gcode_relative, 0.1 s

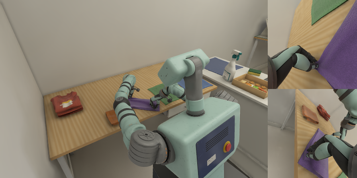R 485 -128 804, 1 1 -100, 72 69 2, 0, tips 13 30 105, 18 44 106, 7 43 105. L 695 -57 806, 4 27 -96, -64 75 18, 0, tips 13 -31 105, 18 -43 105, 4 -39 106. Base. Camera -162 439 1523, 71 -44 -55, -55 -83 -4

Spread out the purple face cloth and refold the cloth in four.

T1 G91 G1 X0.0 Y0.0 Z0.0 A0.0 B0.0 C0.0 S0.0
